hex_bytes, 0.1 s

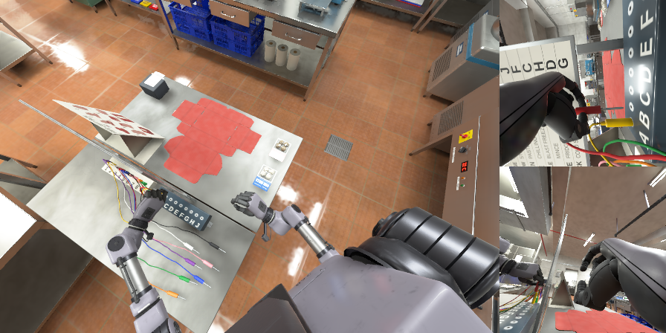R -69 686 107, -93 28 24, -16 -89 42, 8, tips 15 30 108, 22 63 109, 5 43 74, -11 40 66, -27 38 60. L -409 719 165, -34 42 84, -83 29 -48, 1, tips 15 -34 109, 22 -55 109, 5 -45 62, -12 -44 55, -28 -40 51. Base. Head -34 69. Camera 861, 0 93 36, 100 0 0

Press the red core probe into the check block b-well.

800800800800800800EA280080080080080080080080080080080080080080080082A8058028147F67DEFFF800800800800800800800800800800800800800800800800800800800800
